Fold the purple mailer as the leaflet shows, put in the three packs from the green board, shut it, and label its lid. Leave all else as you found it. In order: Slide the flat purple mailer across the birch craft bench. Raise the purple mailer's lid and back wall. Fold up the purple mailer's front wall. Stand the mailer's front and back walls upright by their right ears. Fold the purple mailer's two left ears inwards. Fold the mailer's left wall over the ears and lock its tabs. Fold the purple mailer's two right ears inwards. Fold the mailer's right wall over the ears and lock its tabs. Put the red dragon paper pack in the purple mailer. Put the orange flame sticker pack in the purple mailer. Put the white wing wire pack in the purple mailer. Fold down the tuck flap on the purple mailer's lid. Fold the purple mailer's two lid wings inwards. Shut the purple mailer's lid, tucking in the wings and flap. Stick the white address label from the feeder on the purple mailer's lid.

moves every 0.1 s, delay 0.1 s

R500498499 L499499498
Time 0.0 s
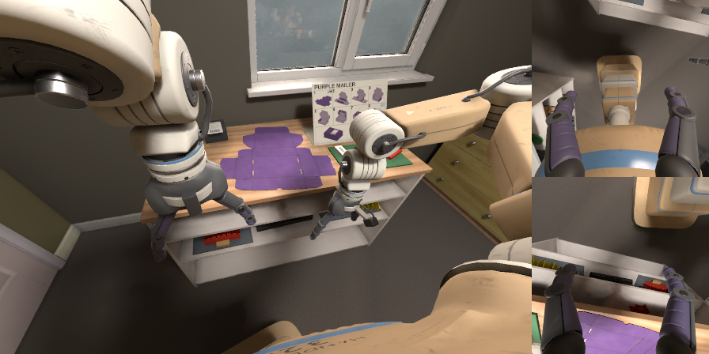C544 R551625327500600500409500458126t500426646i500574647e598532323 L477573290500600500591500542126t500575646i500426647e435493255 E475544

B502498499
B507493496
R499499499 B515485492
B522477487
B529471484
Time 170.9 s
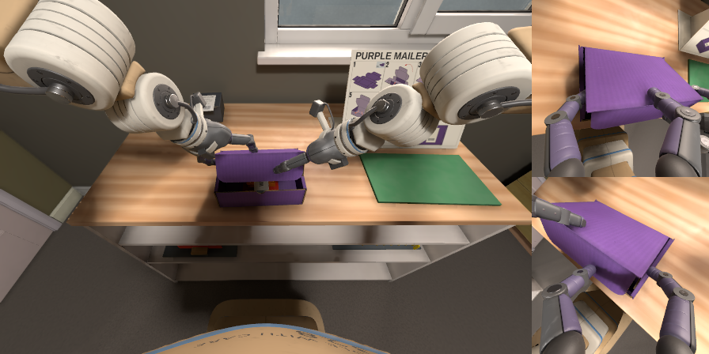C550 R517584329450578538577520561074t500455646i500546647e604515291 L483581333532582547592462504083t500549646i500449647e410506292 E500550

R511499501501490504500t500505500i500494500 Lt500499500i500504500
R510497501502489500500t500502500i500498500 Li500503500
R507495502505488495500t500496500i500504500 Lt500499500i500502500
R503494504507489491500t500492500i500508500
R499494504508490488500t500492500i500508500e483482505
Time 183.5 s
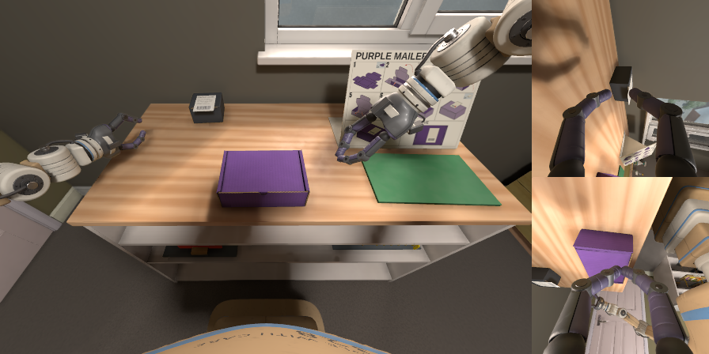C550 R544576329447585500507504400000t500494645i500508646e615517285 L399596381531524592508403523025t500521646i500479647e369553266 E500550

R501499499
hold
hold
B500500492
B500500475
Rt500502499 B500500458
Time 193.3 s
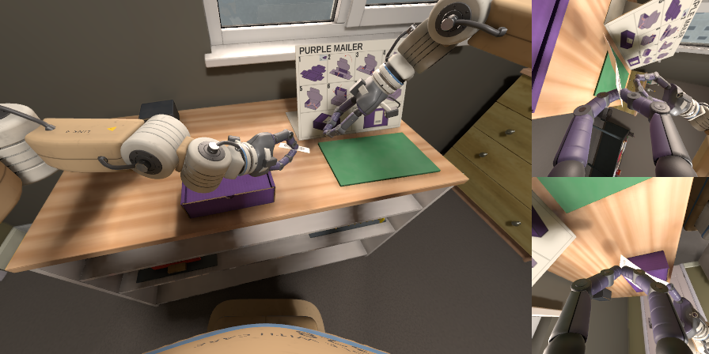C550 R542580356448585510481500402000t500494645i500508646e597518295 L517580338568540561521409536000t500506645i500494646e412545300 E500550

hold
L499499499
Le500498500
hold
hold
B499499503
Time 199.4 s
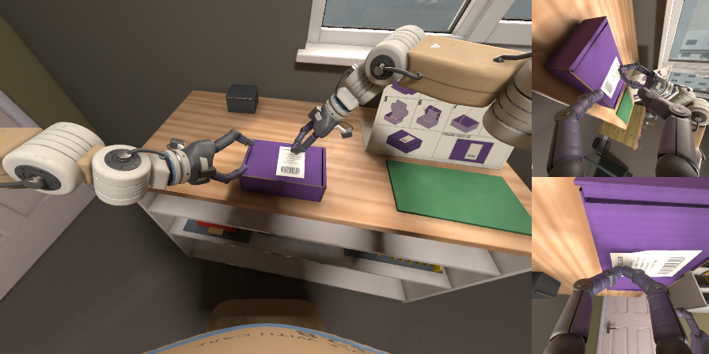C550 R523597359448585510482501402000t500497645i500507646e585529302 L487578331567543560531410530050t500534647i500467647e383538285 E500550

R499488488t500496499i500498498 L466480506503508508500
R498487485t500490501i500506500 L481488502
R499493482t500491501i500507501 L495495500
R498500481
R498505482t500497500
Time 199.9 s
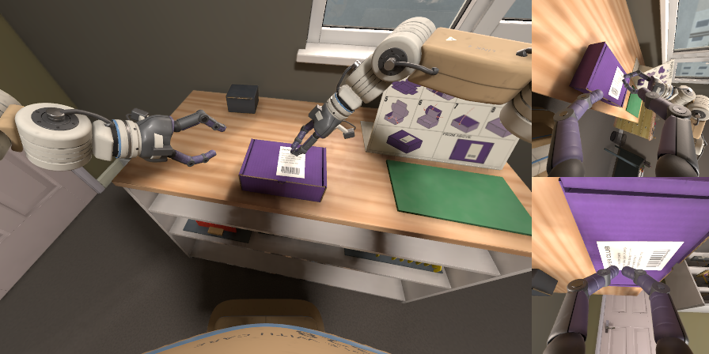C550 R522593353448585510482501402006t500488646i500511646e590527300 L473570333569548555543413522051t500534647i500466646e373532274 E500550

R499509488
R500511494i500501500
R500507498
R501502497499500500500
R500496494 L500499499
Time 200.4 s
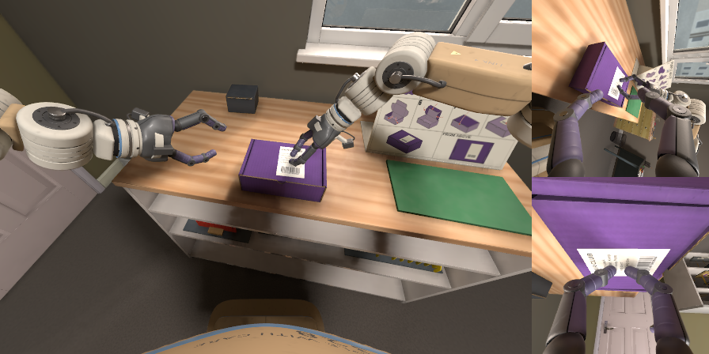C550 R521597349448585510482501402011t500486645i500514647e593530299 L473570333568548555543413522051t500534647i500466646e373532274 E500550

R499490489t500500501
R497491481
R497497476
R498506482
R499510492
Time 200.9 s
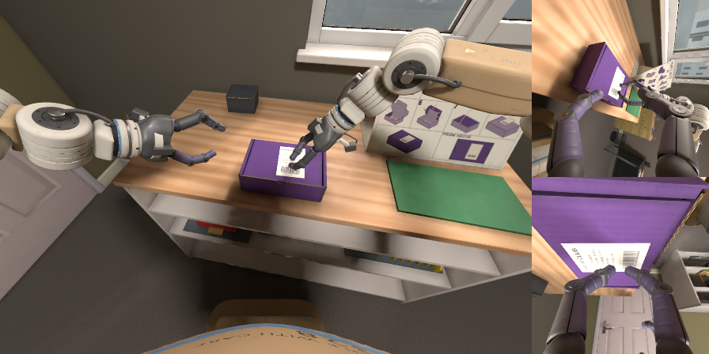C550 R520595342448585510482500402012t500485646i500514647e597530298 L473570333568548555543413522051t500534647i500466646e373532274 E500550

R500507498
R501501498t500494500i500505500
R502489497t500479500i500517500
R507475495t500474499i500519500
R518467488t500483499i500514500
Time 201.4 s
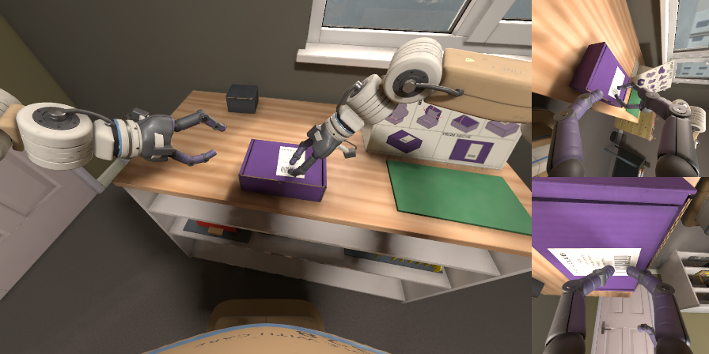C550 R520596340448585510482500402024t500479646i500519647e598531298 L473570333568548555543413522051t500534647i500466646e373532274 E500550

R531468480t500497500
R538470476e534484478
R539472476t500503501
R535475478
R529479482t500501500
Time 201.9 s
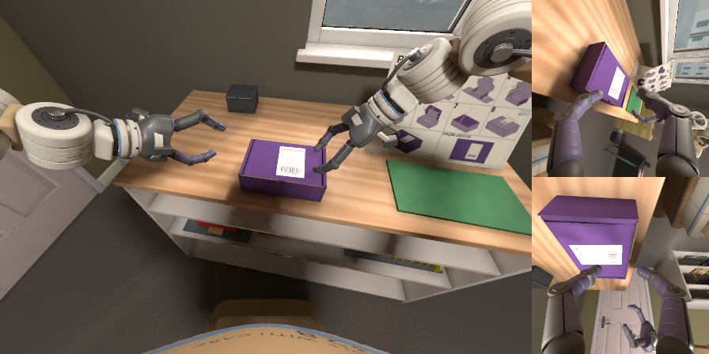C550 R534580331448585510482501402051t500465646i500533647e613522288 L473570333568548555543413522051t500534647i500466646e373532274 E500550

R517488489
R506495495
hold
hold
hold
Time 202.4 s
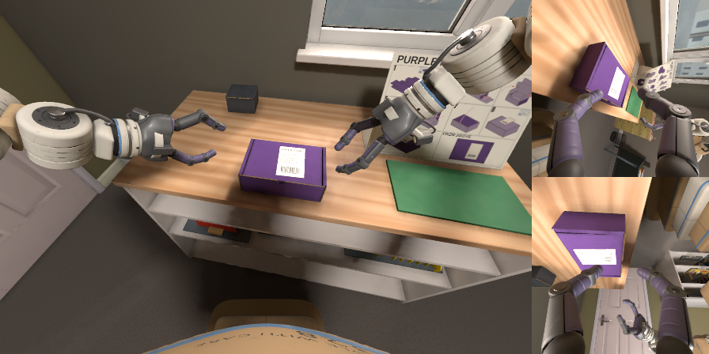C550 R542575326448585509482500402051t500466646i500533647e619521283 L473570333568548555543413522051t500534647i500466646e373532274 E500550

hold
hold
hold
hold
hold
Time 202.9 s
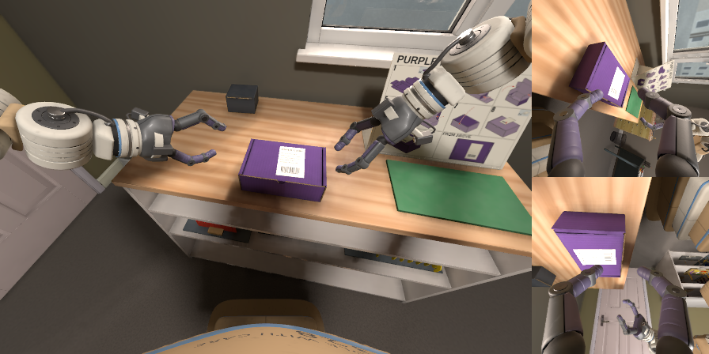C550 R542575326448585509482500402051t500466646i500533647e619520283 L473570333568548555543413522051t500534647i500466646e373532274 E500550

hold
hold
hold
hold
hold
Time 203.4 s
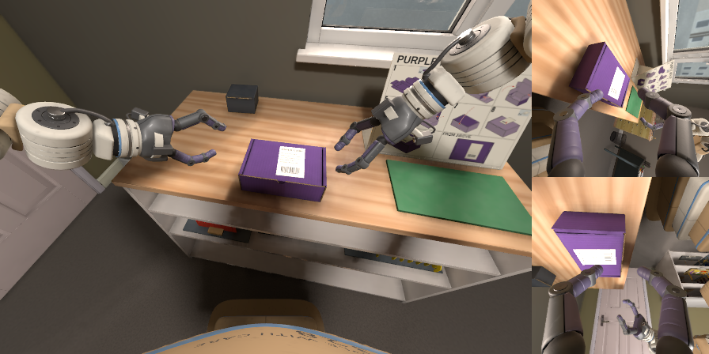C550 R542575326448585509482500402051t500466646i500533647e619520283 L473570333568548555543413522051t500534647i500466646e373532274 E500550

done
